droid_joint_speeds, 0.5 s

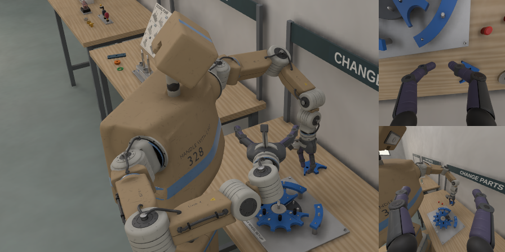R joints 106 56 -95 108 4 55 -167, 321 -85 638, -29 95 -7, 96 29 2, 126, tips 0 -74 146, 0 74 147. L joints 74 65 -106 93 -59 -9 71, 320 456 111, 1 0 -100, -69 72 -1, 25, tips 0 21 146, 0 -21 147. Torso joints 735. Base. Camera 633 -1120 1365, -38 74 -55, 91 41 -7

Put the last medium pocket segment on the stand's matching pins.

[0.00, 0.00, 0.00, 0.00, 0.00, 0.00, 0.00, 0.00, 0.000, 0.000, 0.000, 0.000, 0.000, 0.000, -0.04, 0.00, -0.33, -0.94, 0.36, 0.62, -1.65, 0.80, 0.000, 0.000, 0.000, 0.000, 0.000, 0.000, 0.001, 0.000, 0.000, 0.000]
